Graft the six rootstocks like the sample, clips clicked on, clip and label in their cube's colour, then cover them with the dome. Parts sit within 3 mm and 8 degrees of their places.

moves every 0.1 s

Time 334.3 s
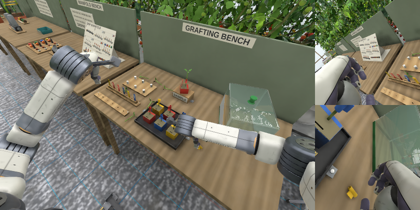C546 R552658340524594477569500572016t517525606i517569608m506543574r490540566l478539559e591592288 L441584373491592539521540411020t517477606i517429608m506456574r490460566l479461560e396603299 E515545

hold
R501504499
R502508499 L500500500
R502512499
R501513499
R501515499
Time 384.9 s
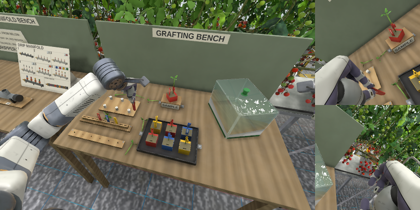C546 R622584325527592529563460567016t517525607i517569608m506543574r490540566l478539560e639568227 L476612366500600501481501402000t515461625i517448626m506456566r490459559l479459553e404600307 E515545

L565515485500498500500e552515519
L564520485500498500500e551515514
L561527486500498500500e548516508
L557533487
L547537489500498500500t502492497i501506498r500499499
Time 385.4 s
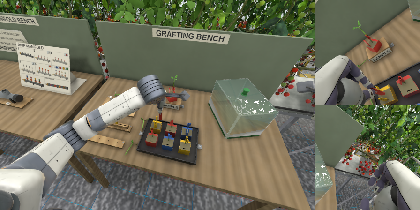C546 R622584325527592529563460567016t517525607i517569608m506543574r490540566l478539560e639568227 L506623359499600501484501401000t515461625i517448626m506456566r490459559l479459553e428608313 E515545

L535538492
L523533494
L512526497
L505515499500500499500
hold
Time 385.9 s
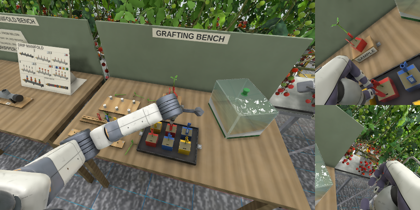C546 R622584325527592529563460567016t517525607i517569608m506543574r490540566l478539560e639568227 L516637357499600501485501401000t515460624i516448626m506456566r490458559l479459553e436614310 E515545

L500502499
hold
hold
L498500500504501498500
L497500500508501497500
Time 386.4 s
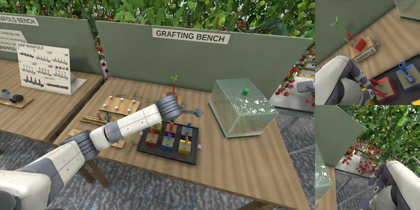C546 R622584325527592529563460567016t517525607i517569608m506543574r490540566l478539560e639568226 L516637356500600502485502401000t515460624i516448626m506456566r490458559l479459553e435615310 E515545

L498501499
L499501499
L500502500
L500503501
L500504501
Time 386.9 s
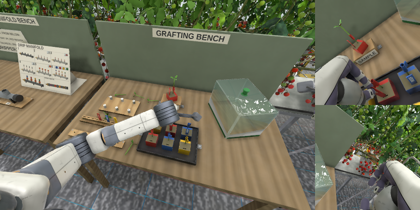C546 R622584325527592529563460567016t517525607i517569608m506543574r490540566l478539560e639568226 L516638356503600508485508402000t515460624i516448626m506456566r490458559l479459553e433616308 E515545

L500504500
L500504500
L500504500
L500504500
L500504500500500500500
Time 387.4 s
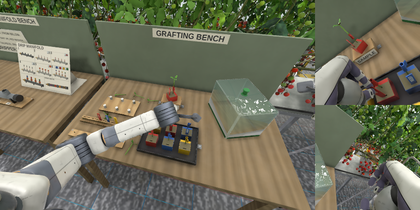C545 R622584325527592529563460567016t517525607i517569608m506543574r490540566l478539560e639568227 L516639357503600508485508402000t515460624i516448626m506456566r490458559l479459553e433616308 E515545

hold
hold
hold
L500500499
L500497499
L500495500
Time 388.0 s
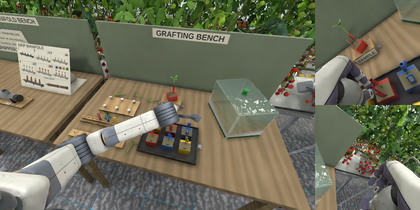C546 R622584325527592529563460567016t517525607i517569608m506543574r490540566l478539560e639568227 L516639357503600508485508402000t515460624i516447626m506456566r490458559l479459553e433616308 E515545

L500495501e498496504
L500496500
hold
hold
hold
